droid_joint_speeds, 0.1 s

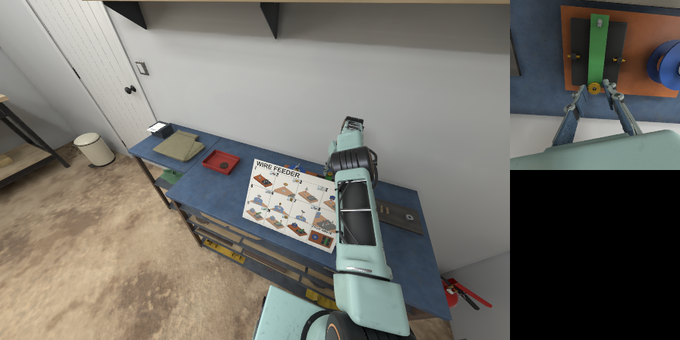R joints -11 77 -32 34 33 75 156, 729 25 888, 0 0 -100, -30 96 0, 37. Torso joints 404. Base. Camera -5 165 1542, 65 26 -71, 37 -93 0

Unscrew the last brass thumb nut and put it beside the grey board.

[-0.01, -0.01, 0.00, 0.02, 0.00, -0.01, 0.00, 1.00, 0.000, 0.000, 0.000, 0.00]
